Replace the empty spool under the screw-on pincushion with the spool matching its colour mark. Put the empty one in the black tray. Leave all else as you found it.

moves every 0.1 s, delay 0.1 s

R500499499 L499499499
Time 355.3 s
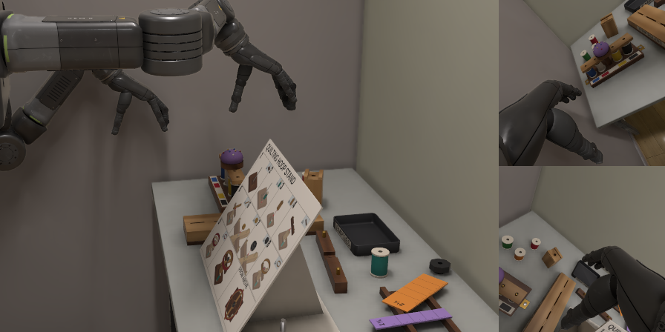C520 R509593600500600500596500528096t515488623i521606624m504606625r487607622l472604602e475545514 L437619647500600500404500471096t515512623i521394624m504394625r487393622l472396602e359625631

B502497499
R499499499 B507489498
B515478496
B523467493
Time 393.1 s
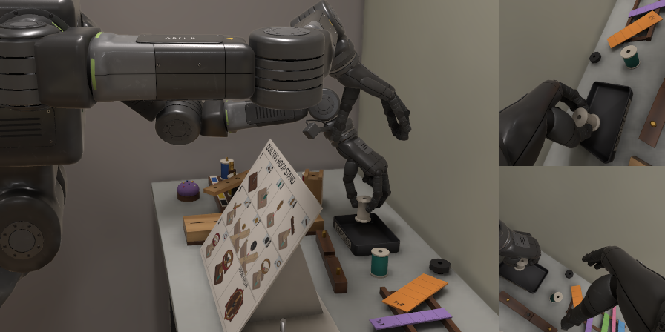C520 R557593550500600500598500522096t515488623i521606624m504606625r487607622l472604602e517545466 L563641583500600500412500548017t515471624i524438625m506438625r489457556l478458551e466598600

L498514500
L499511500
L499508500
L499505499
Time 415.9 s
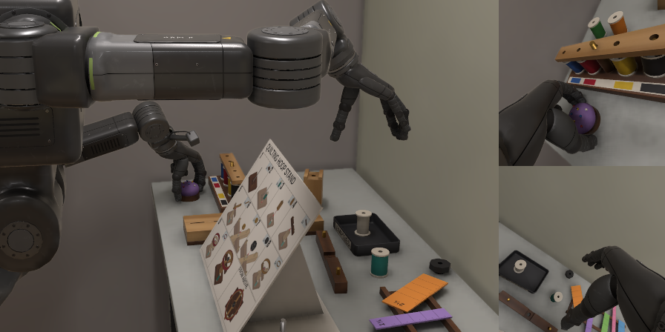C520 R557593550500600500598500522096t515488623i521606624m504606625r487607622l472604602e517545466 L466655634500600500447500415054t515488625i524419625m506419625r490460566l479461559e379619589

Lt501486498i499506499m500506499r500500497l501499498
L500497499t501478497i499511499m500510498
L500486499500499500500t501480496i499511499m500511498r500500497l501500497
L500472500t501480496i499512498m500512497r500500497l500500498
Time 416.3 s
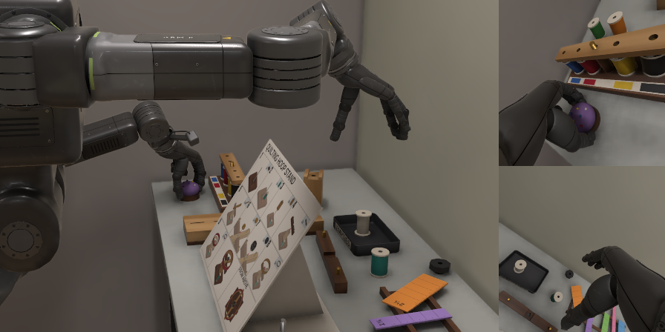C520 R557592550500600500598500522096t515488623i521606624m504606625r487607622l472604602e517545466 L466654634500600500447500415046t515483624i523422625m506421625r490459564l479460557e379619589

L501458500m500513497r500500497l500500498
L501451499t502479496r500500497l500500498
L502453499m500512498r500500497l500499498
L505460499500499500500e521501521
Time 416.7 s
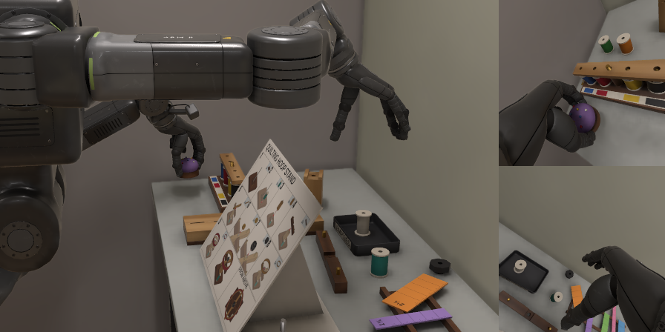C520 R557592550500600500598500522096t515488623i521606624m504606625r487607622l472604602e517545466 L466637634500600500448500415045t515483624i523423625m506422625r490460560l479461555e382619593

L508472499500494500500i499510499r500499497l500499498
L511483499500489500500
L514490499500484501500
L516494499500482501500m500511497r499499499l500499498
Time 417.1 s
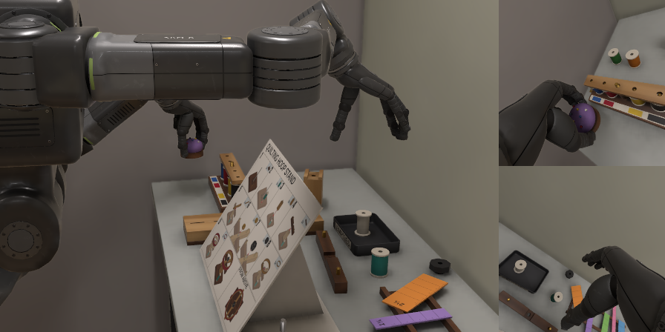C520 R557592550500600500598500522096t515488623i521606624m504606625r487607622l472604602e517545466 L470627635501600500457500410045t515483624i524423625m506422626r491459557l479459552e392620599

L518496499500481500500
L519497499500480500500
L520496499500480500500r500499499e542503490
L519496499500481500500e543502484
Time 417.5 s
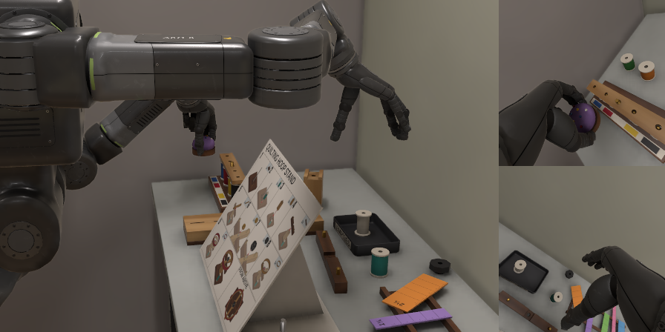C520 R557593550500600500598500522096t515488623i521606624m504606625r487607622l472604602e517545466 L477626635500600500484500401045t515483624i524423625m506422625r490458556l478458551e408623598

L519497499501481500500e546502472
L519497499501481500500e547500467
L519497498500481500500e545495469
L519497498500481500500e542491474
